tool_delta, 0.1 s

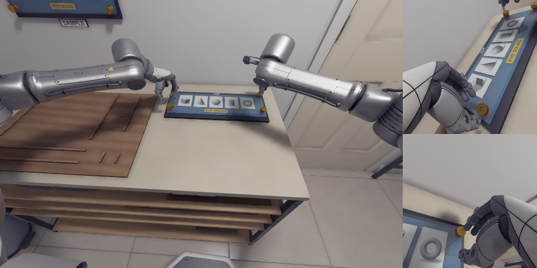R 255 424 626, 1 100 1, 42 -1 91, 34, tips 14 26 134, 26 76 136, 7 76 135, -11 44 71. L -134 432 582, 1 100 0, -60 1 -80, 34, tips 14 -25 134, 25 -76 135, 7 -76 135, -11 -43 71. Base. Camera 508, 0 75 66, 100 0 0

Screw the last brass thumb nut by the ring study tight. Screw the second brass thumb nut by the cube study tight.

R496490501500501482500t500501500i500500500m500500500r500500500 L500500500500500500501t500500500i500500500m500500500r500500500 B500500500
